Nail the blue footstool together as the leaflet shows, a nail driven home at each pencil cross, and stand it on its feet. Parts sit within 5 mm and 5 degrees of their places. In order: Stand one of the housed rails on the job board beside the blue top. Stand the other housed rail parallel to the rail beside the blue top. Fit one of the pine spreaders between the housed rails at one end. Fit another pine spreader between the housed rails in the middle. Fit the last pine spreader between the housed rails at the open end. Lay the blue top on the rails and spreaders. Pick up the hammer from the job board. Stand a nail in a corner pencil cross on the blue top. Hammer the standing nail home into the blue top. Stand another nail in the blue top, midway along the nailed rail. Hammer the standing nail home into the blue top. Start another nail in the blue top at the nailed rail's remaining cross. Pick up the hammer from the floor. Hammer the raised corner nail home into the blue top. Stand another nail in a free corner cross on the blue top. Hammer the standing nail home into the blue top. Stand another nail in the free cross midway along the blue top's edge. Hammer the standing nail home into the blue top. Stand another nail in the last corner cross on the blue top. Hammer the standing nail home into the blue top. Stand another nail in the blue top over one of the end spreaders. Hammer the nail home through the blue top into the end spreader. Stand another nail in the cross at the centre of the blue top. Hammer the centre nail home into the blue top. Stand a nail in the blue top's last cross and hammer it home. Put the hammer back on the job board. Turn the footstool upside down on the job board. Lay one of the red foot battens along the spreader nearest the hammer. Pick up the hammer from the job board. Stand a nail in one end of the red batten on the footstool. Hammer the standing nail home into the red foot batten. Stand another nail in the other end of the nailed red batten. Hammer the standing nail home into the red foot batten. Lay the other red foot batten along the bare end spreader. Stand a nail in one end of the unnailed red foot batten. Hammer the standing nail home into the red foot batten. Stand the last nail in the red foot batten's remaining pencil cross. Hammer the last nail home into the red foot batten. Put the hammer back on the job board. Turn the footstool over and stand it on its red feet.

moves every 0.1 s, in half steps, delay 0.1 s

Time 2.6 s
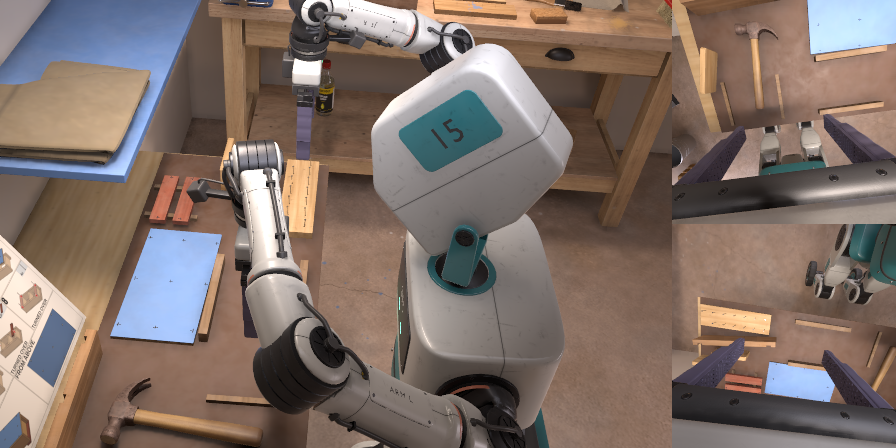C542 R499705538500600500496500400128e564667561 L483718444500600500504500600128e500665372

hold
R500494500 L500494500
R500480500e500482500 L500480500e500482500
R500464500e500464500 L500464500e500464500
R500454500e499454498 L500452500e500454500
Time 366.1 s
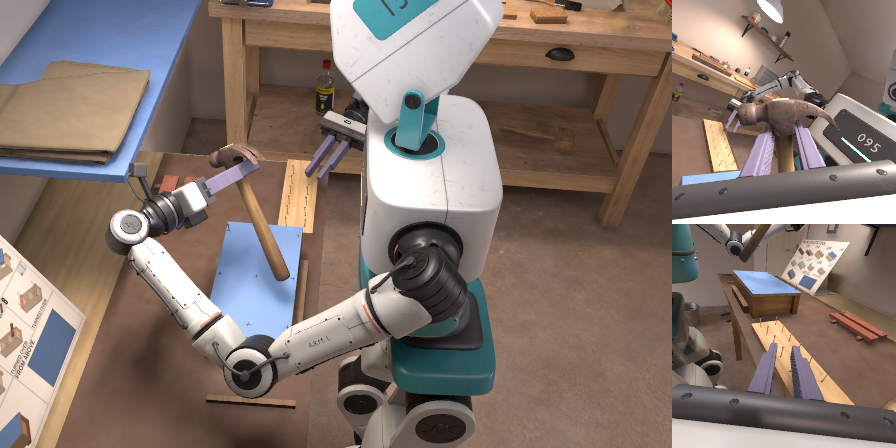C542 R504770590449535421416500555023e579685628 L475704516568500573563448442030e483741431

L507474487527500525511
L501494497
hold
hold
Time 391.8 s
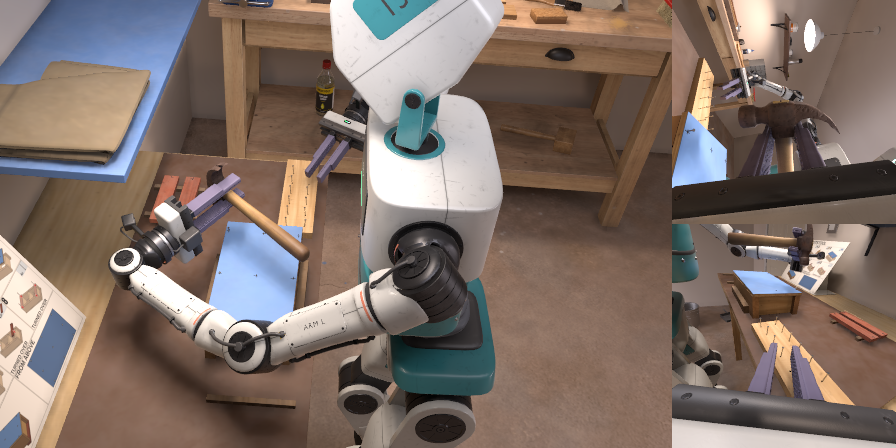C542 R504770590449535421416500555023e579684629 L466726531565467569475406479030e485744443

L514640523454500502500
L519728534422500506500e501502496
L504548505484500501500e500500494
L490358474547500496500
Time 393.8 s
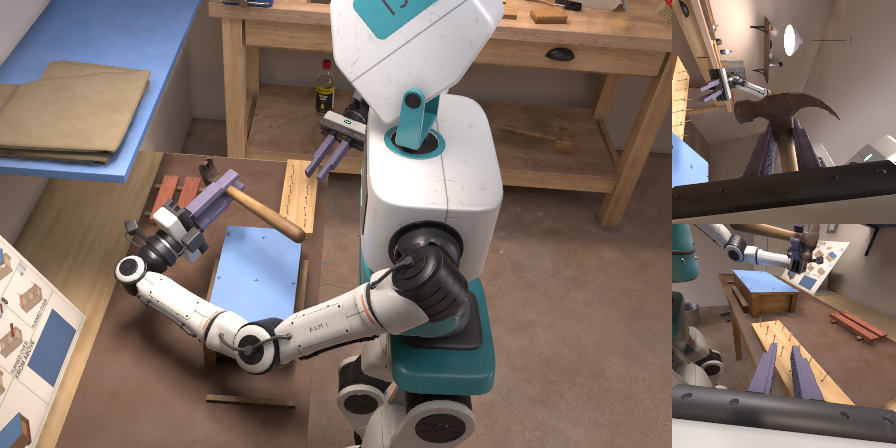C542 R504770590449535421416500555023e579684629 L467731532565469570474405483024e486745443

L503546503485500500500e500502494
L490346474551500496500
L483326472556500493500
L498444488516500499500
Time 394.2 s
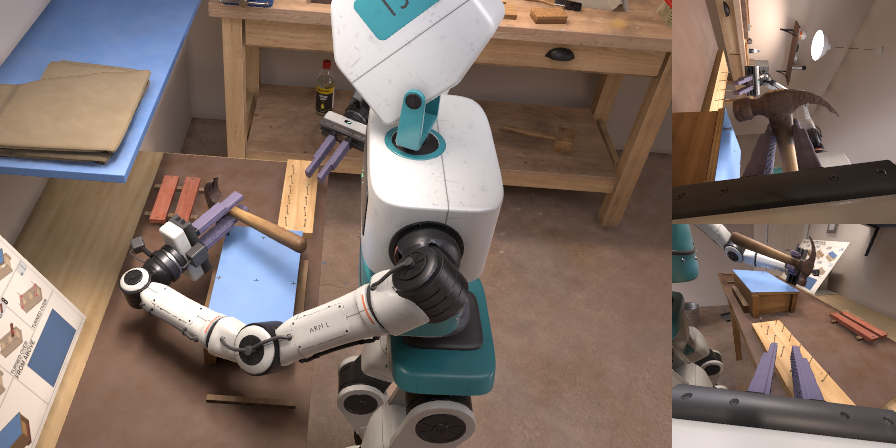C542 R504770590449535421416500555023e579684629 L467729532564467569472406480024e486745444

L510632520457500503500e498498488
L517728534425500507500e498496494
L504544505485500500500e501500497
L490346476547500498500e500498500
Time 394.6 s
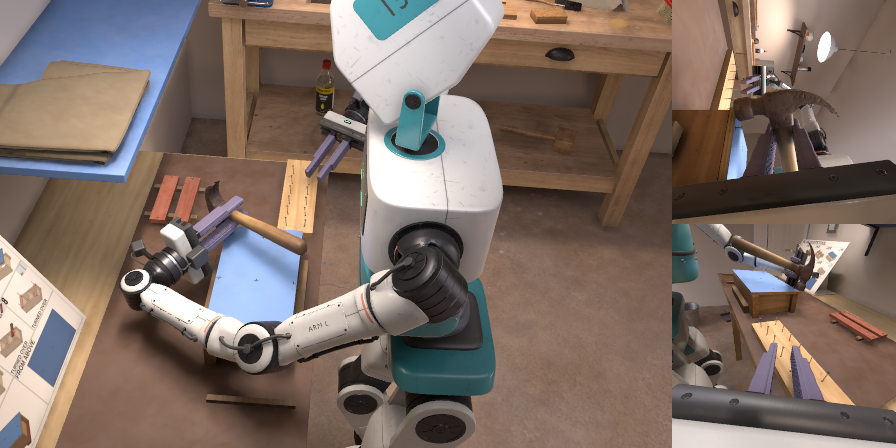C542 R504769590449535421416500555023e579684629 L469752535564488576475403505025e486746443

L487306473560500498500e493494504
L501448489515502501500
L511636522454500502500
L517726534424500505500
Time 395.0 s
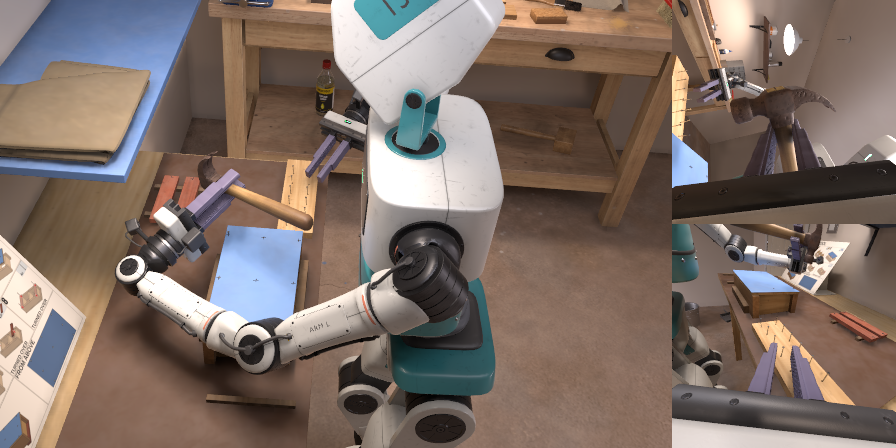C542 R504770590449535421416500555023e579684629 L467731532565469570473405483023e486745443

L504546505485500500500e499500498
L485312473562500497500e494492500
L486312469561500500500
L498450488517500501500
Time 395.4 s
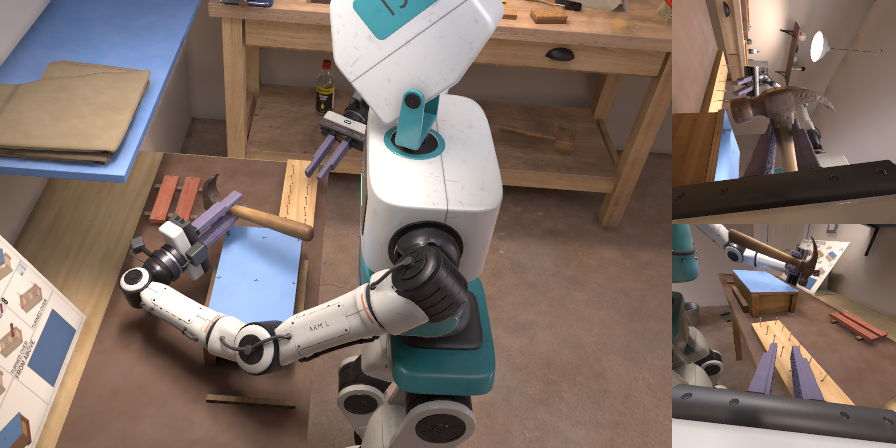C542 R504770590449535421416500555023e579684629 L467728532564467569473406481023e485744443

L511636522456500501500
L518730536424500505500e502502499
L504546505485500500500e499500496
L485312473562500497500e498494501
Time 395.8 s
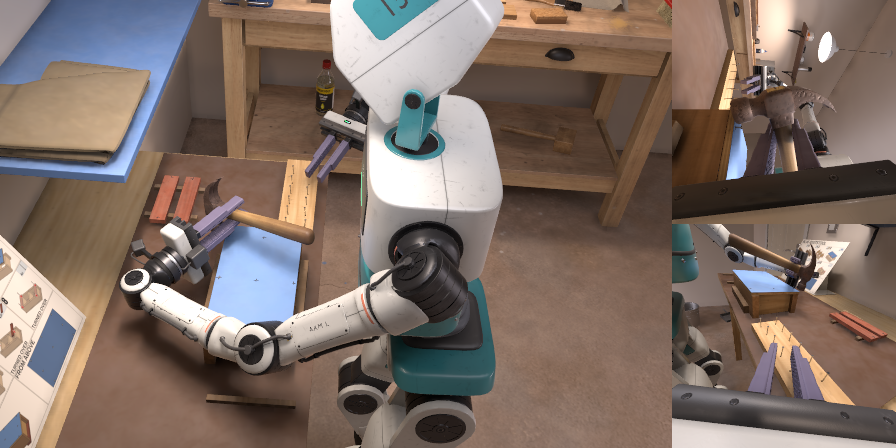C542 R504770590449535421416500555023e579684629 L469754536565489575474404509023e486746443

L486310469560500498500
L498448488516500499500
L511638522456500501500
L520730536427500507500e502502499
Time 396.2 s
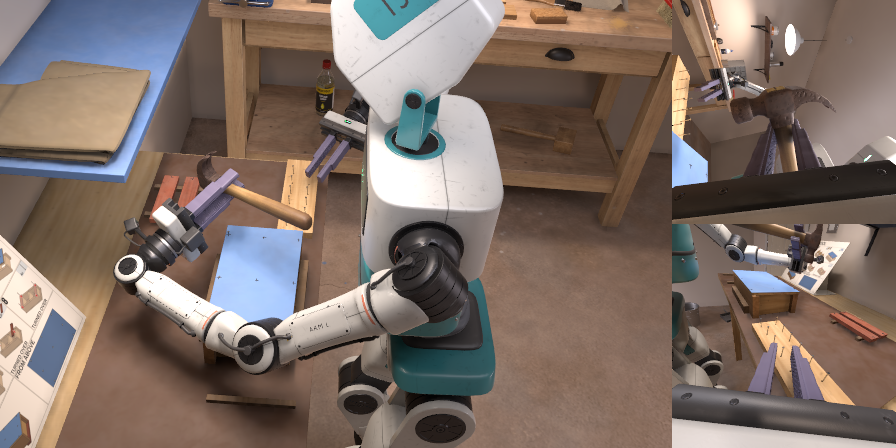C542 R504770590449535421416500555023e579684629 L467731532564470570473405483023e486745443

L504546505486500502500e499498498
L485312473560500498500e496494501
L486310469560500498500e495494504
L498450488516500499500e499500503
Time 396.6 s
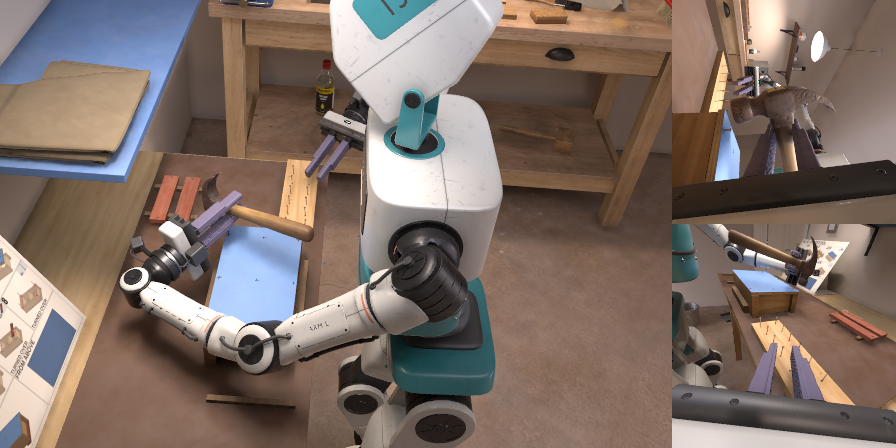C542 R504770590449535421416500555023e579684629 L467728532564468569473406481023e485744443

L509638522456500501500e505506494
L518730536424500505500e502502499
L504546505485500500500e501502497
L486320475558500503500e495492497
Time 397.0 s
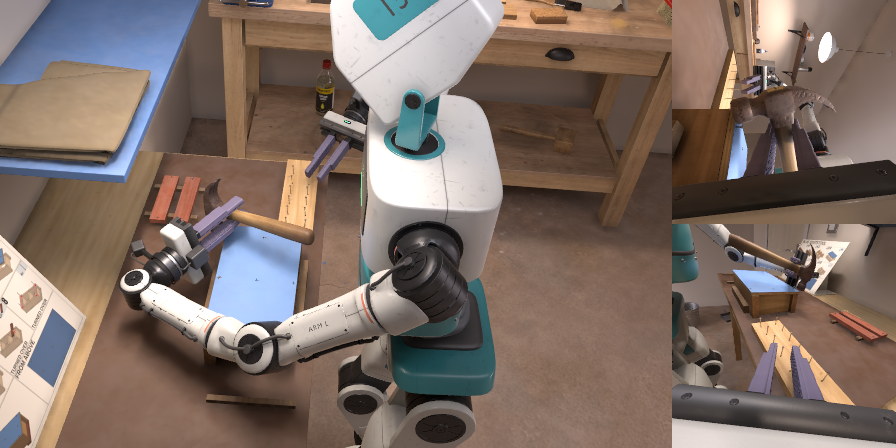C542 R504770590449535421416500555023e579684629 L469754535565489576474404509023e486746443

L492356473535502531500e479472479
L503504491479500553500e470460464
L500552500472498538500e480474471
L500520500490500514500e493490492
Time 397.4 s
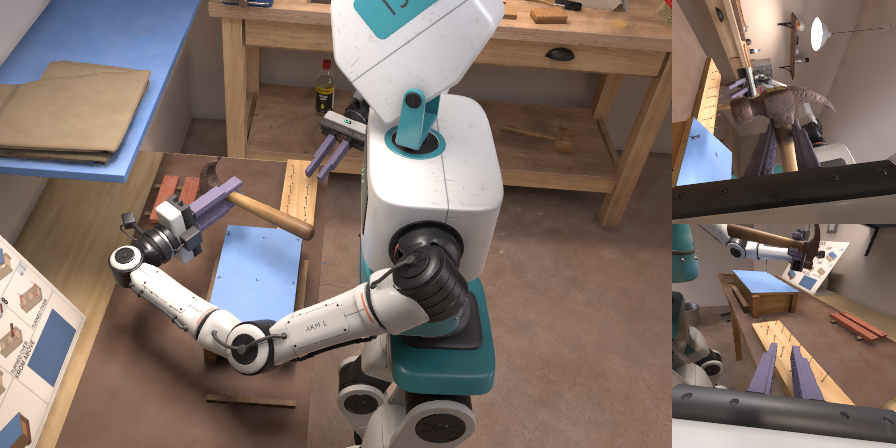C542 R504770590449535421416500555023e579684629 L467736532568497573497400498023e481739437

hold
hold
hold
hold
L518440465531502538500
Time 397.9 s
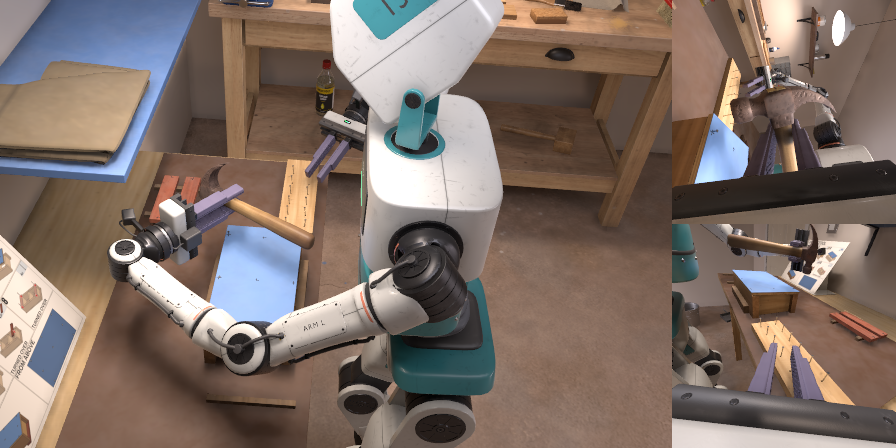C542 R504770590449535421416500555023e579684629 L467737532568500573500400500023e481739437

L535388430562504575500
L536388428573506590500
L529418445574508588500e501496470
L521436460573508586500e501498483
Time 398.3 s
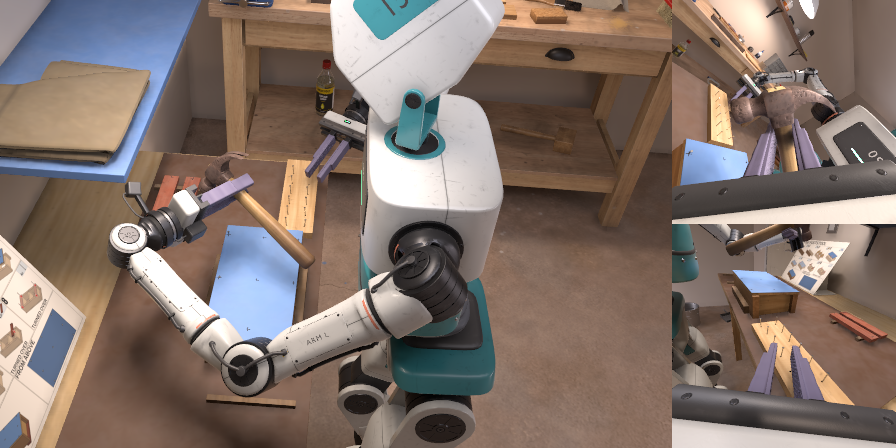C542 R504770590449535421416500555023e579684629 L474718520569506572548422460023e482739426

L516446465568506581500
L512466477543504549500
L504488492516502516517
hold
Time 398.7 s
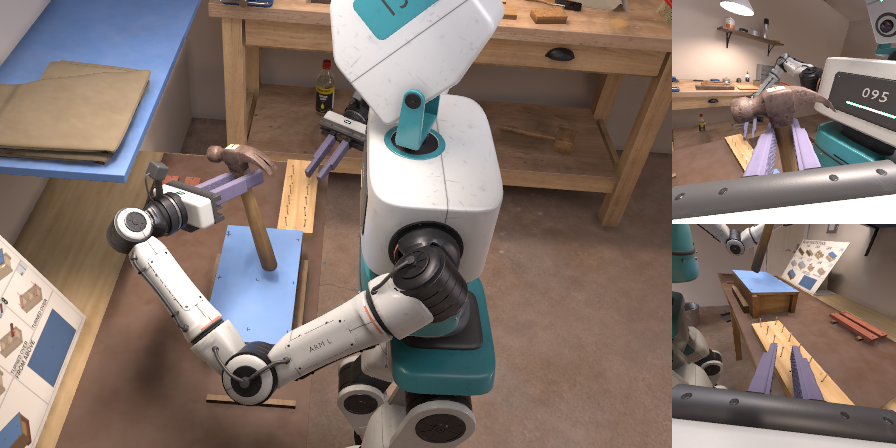C542 R504770590449535421416500555023e579684629 L477709514568510573572473436023e483740425

hold
hold
hold
hold
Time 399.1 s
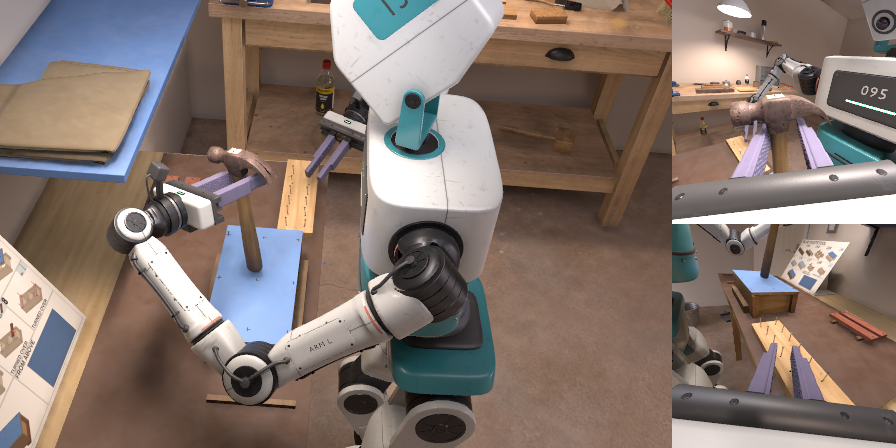C542 R504770590449535421416500555023e579684629 L476709514568509573572473436040e483740425

L500500500498500501460
hold
L500502500500500500500
hold
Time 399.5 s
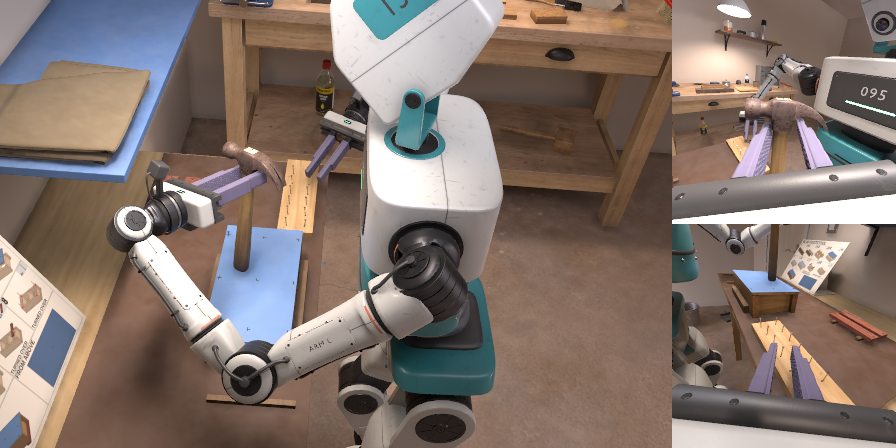C542 R504770590449535421416500555023e579684629 L476709514568510572572473436040e483739425

hold
hold
hold
hold
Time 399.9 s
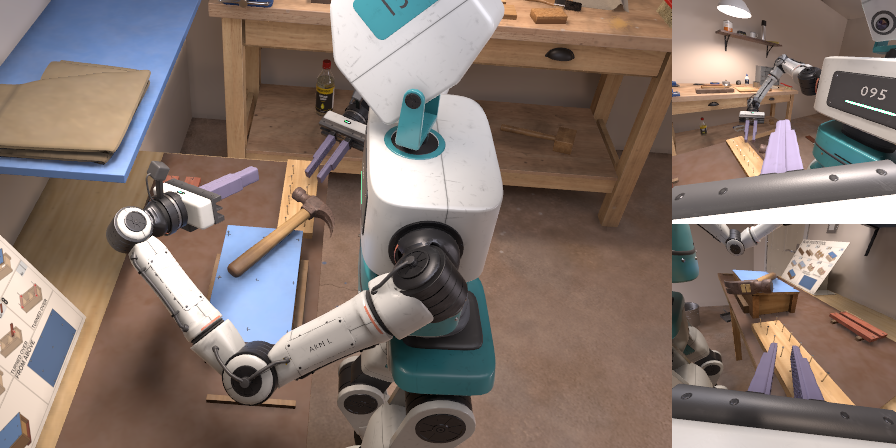C542 R504770590449535421416500555023e579684629 L476709514568510573572473436000e483740425

L499504503494500494500
L492522515470498464500
L486544530442496430500
L480558538431494415500
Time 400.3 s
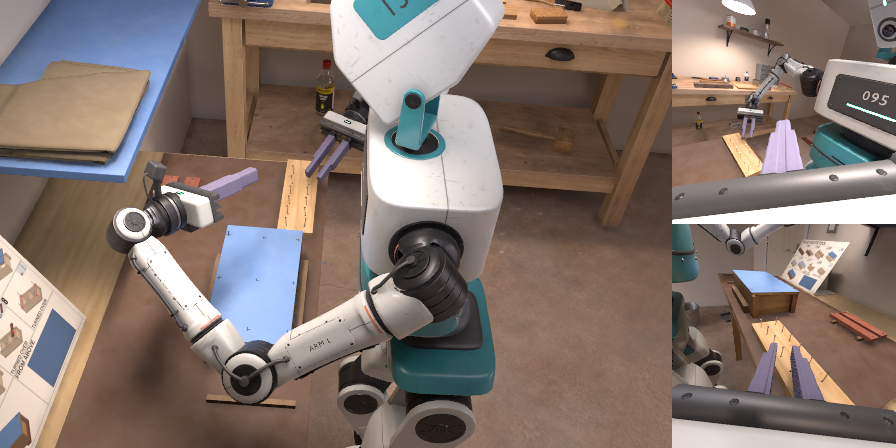C542 R504770590449535421416500555023e579684629 L475712516569508572565450443000e482739426

L478570545428494412500
L469596562426494412500
L462610573432494419500e493494559
L476576550457496451500
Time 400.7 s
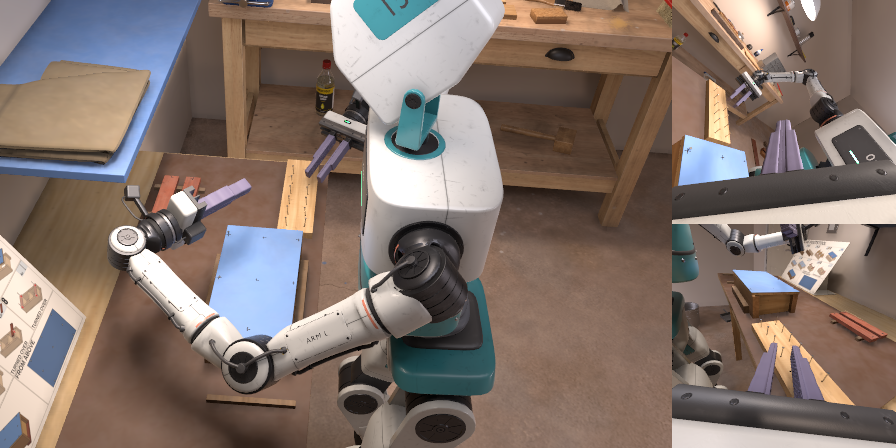C542 R504770590449535421416500555023e579684629 L470730528569501572514402487000e482739436

L491528518484498484500
hold
hold
hold
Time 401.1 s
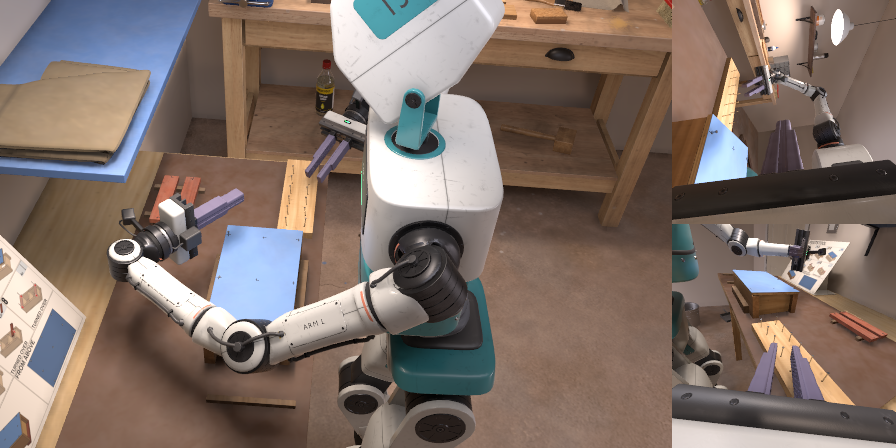C542 R504770590449535421416500555023e579684629 L468737532569499573499400499000e481739438

hold
hold
L500502500
hold
hold
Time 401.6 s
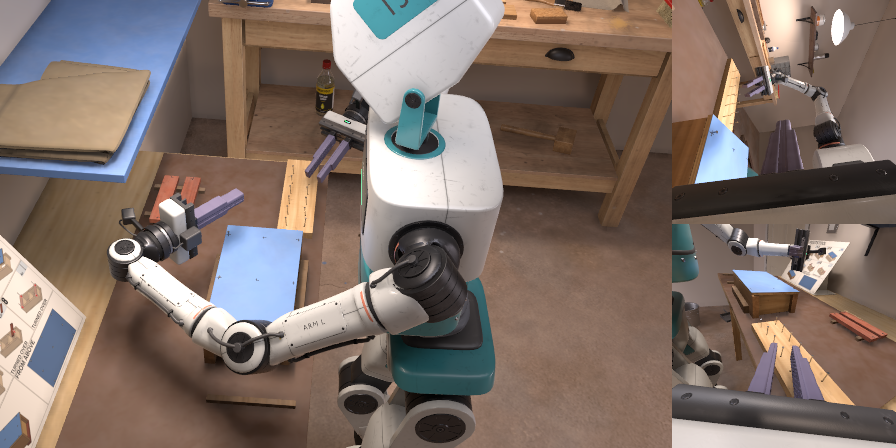C542 R504770590449535421416500555023e579684629 L467737532568500573500400499000e481739438

hold
R500474500500500500519 L501496485500492500500
R500446500500500500537 L504492465500482500500
R501436497 L506488446500474500500
R499442498 L509486436499468498500
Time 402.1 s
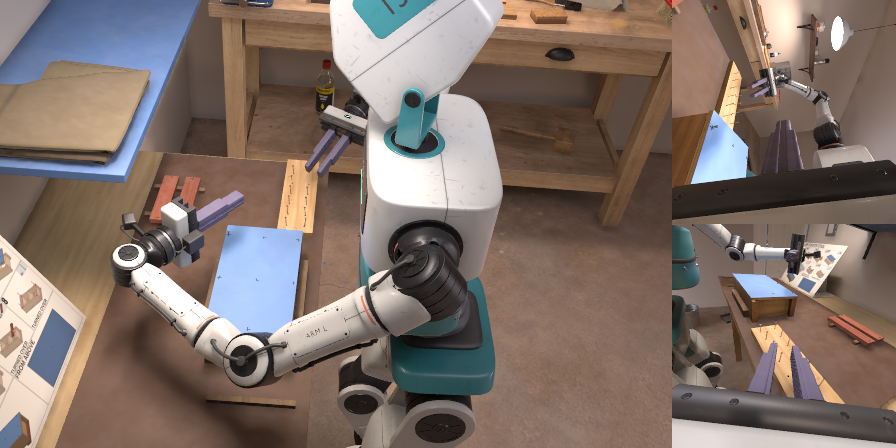C542 R504762590449535422416500555041e583679626 L468736527562500579500400500000e486744424

R500464500 L510486432499466498500
L509484430502466499500e569516386
L509482428502466499500
L509484428500466500510
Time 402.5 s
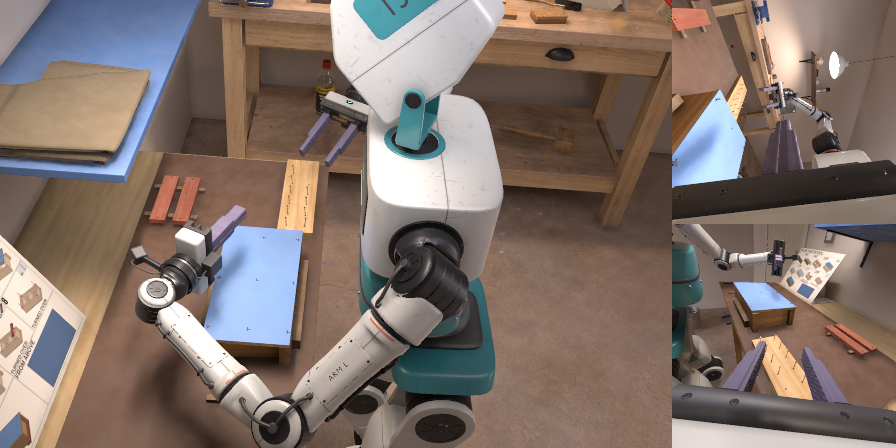C542 R504756590449535421416500555060e585677624 L470733512539500592500400500000e502748399

L511482427502466499500
R500500500 L511484427502468499539
L509484428502468499500
L505484431500468500540
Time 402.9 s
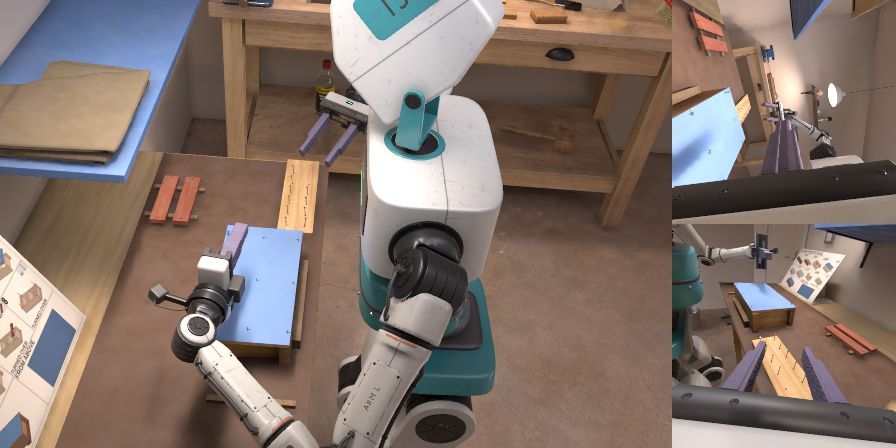C542 R504756590449535421416500555060e585677624 L472729496513500599500400500001e522744379

L507486441500474500540
L505490456502482499523
L502496479502490499500
hold
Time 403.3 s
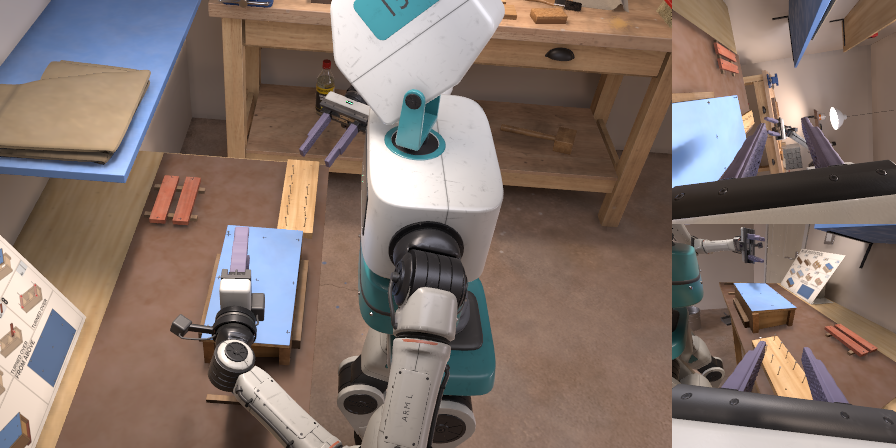C542 R504756590449535421416500555060e585677624 L473727484495500600499400500056e535736371

L500500500
hold
hold
B498500497
B495500491
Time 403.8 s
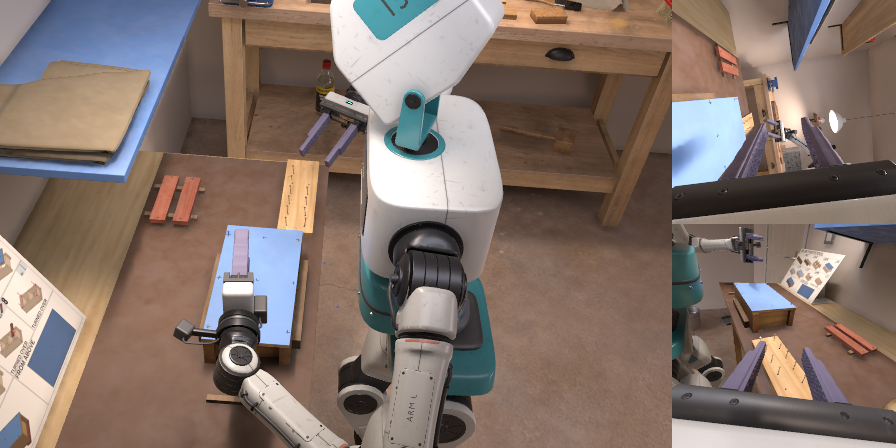C542 R504756590449535421416500555060e586677624 L473727484494500600499400500056e535737371

B492500483
B489500476
B485501470
B481501463
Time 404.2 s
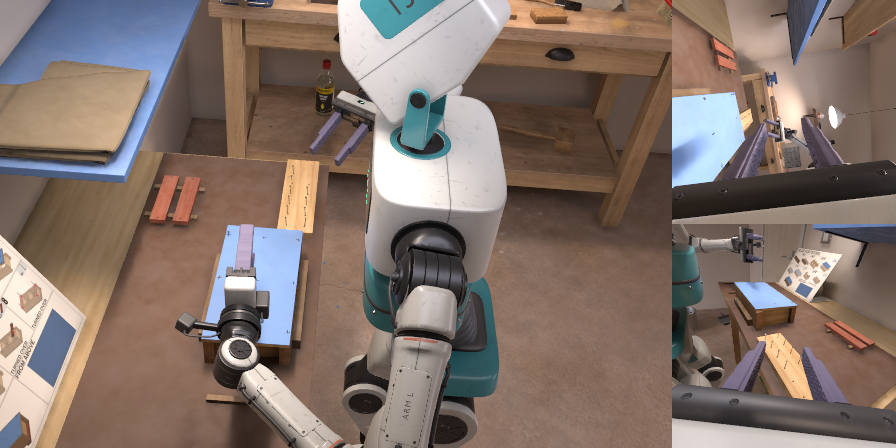C542 R514756593444535424420500559060e599677621 L476727489500500600499400500056e531737372

B479501457
R503500501 L501500502 B476501451
B473501446
B471501441
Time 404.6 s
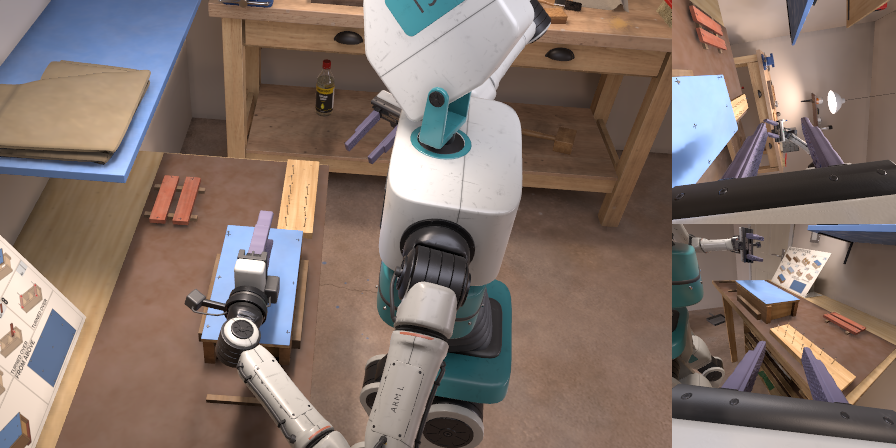C542 R537756598435535433428500570060e627677614 L485727500514500599499400500056e523737377

B469502436
B466502432
B464502428
B463503424
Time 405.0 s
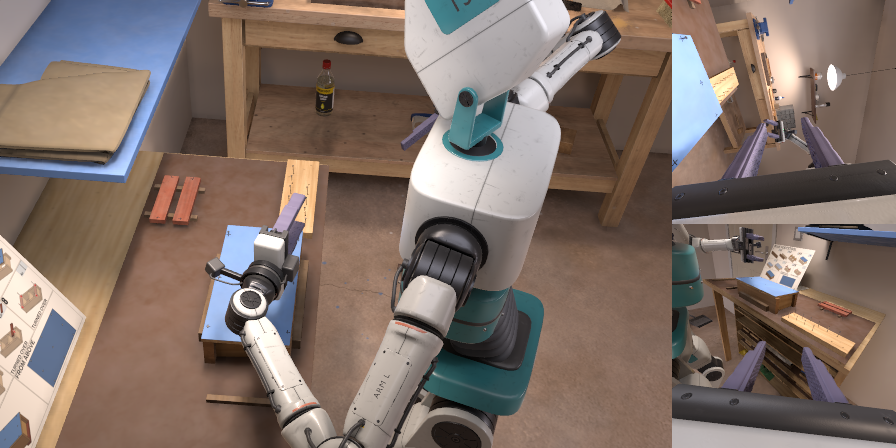C542 R572756599422535447444500583060e664677596 L502727513533500594499400500056e514737386

R502500499 B462503421
B460503420
B459503418
B459503417
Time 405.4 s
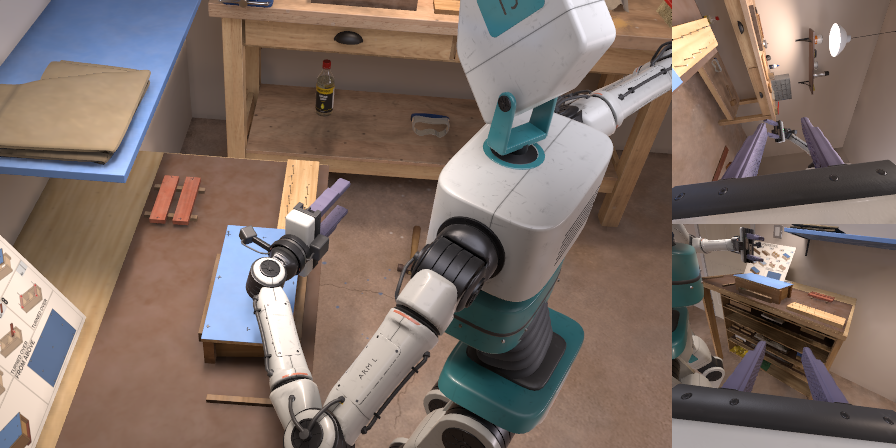C542 R613756591412535467465500594060e703677565 L525727525555500583499400500056e506737398

L500500500 B459503416
B459503416
B459504416
B459503418
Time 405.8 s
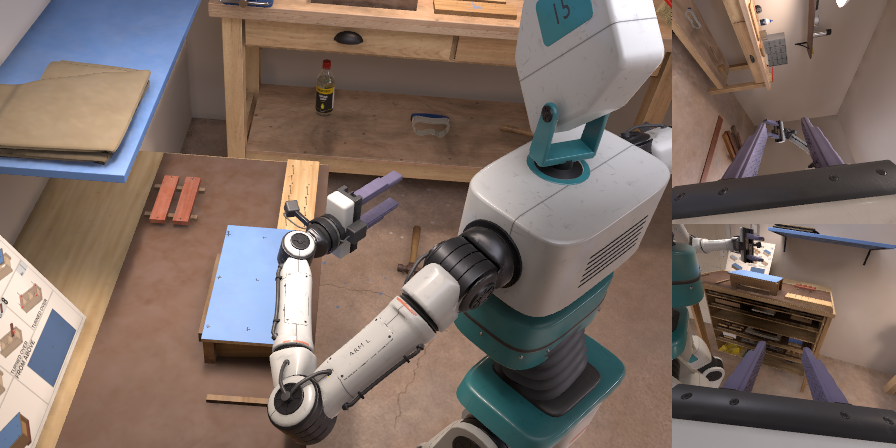C542 R653756572407535491490500600060e733677524 L551727530574500567500400500056e500737413

B460503420
B462503422
B464503425
B465502428
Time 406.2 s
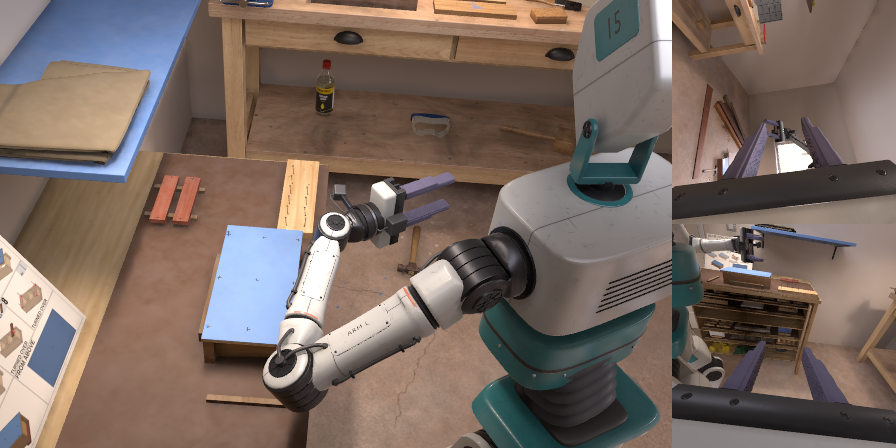C542 R686756545407535514515500599060e751677480 L576727529588500547500400500056e499737427

B466502432
B468502436
L497500499 B471502441
B474501447
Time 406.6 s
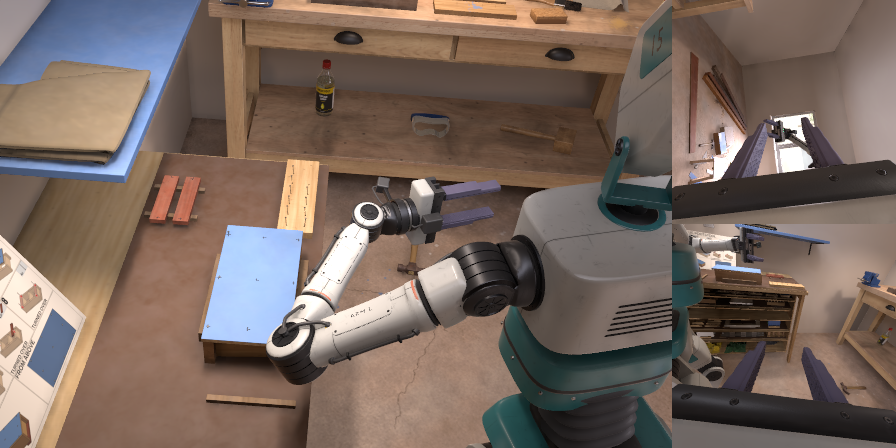C542 R707756516412534532534500594060e758677441 L597727523596500528500400500056e500737438

R499500503 B477501452
B480501458
B482500464
B485500471
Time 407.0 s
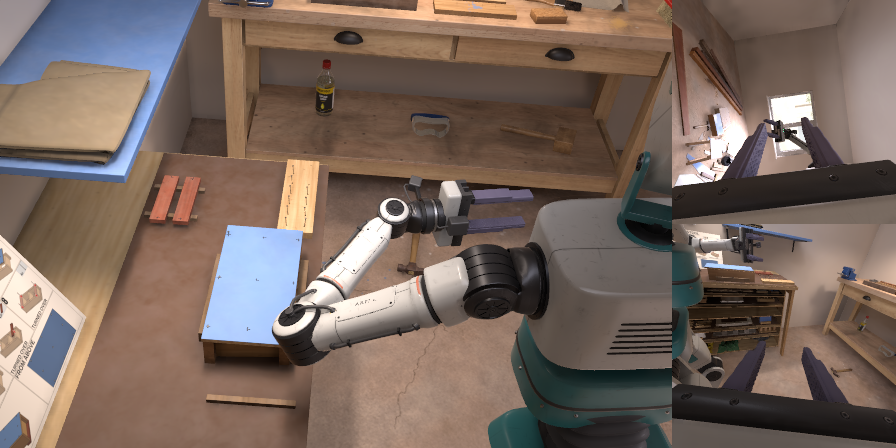C542 R718756495417535544547500588060e758677415 L610727517599500514500400500056e502737446

B489500477
R499500503 L498500501 B492500484
B496500491
hold
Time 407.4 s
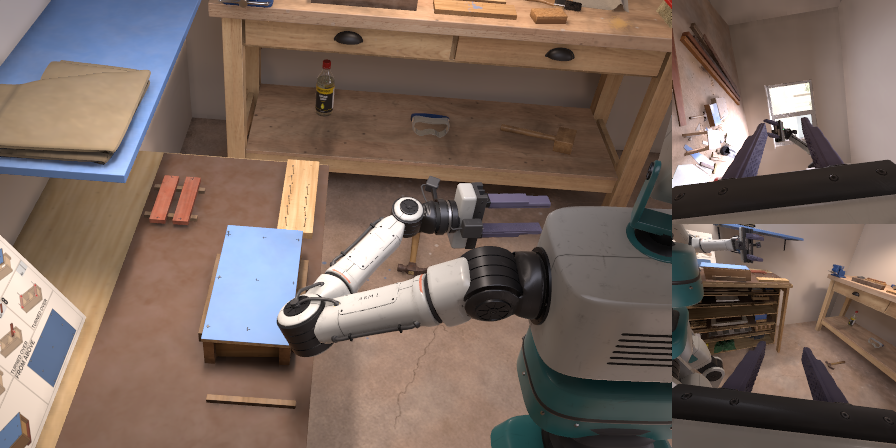C542 R722756485420535549553500585060e758677404 L615727514600500508500400501056e503737449

B504500500
B509500500
B514500500
B519500500
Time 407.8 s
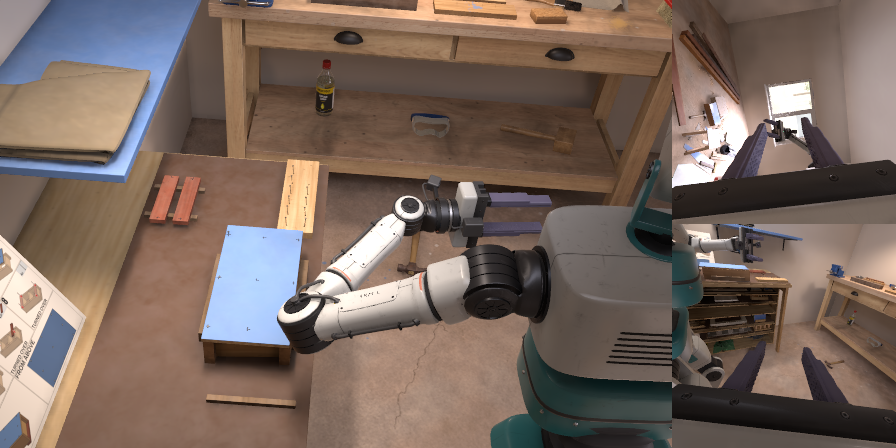C542 R722756487420535549553500585060e758677408 L616727516600500508500400500056e503737452

B524500500
B529500500
B533500500
B538500500
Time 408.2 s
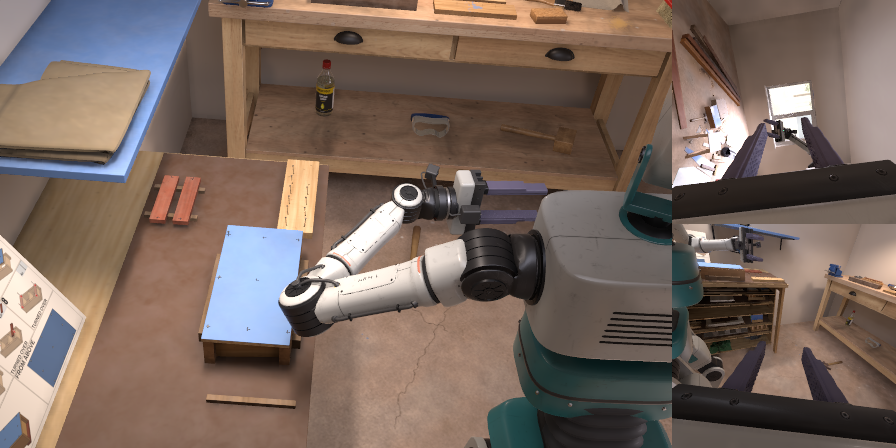C542 R722756498420535549553500585060e758677420 L616727527600500508500400501056e503737464

B542500500
B546500500
B550500500
B554500500
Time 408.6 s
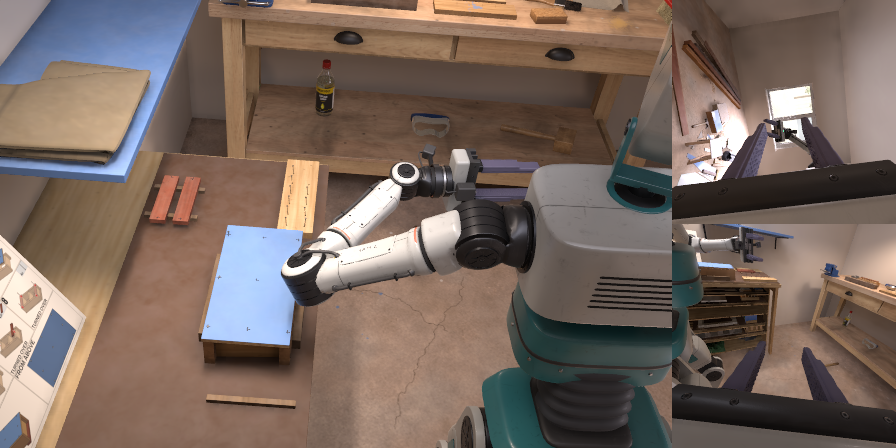C542 R723756517420535549553500585060e758677440 L616727546600500508500400500056e504737484

B558500500
B561500500
B563500501
B565500501
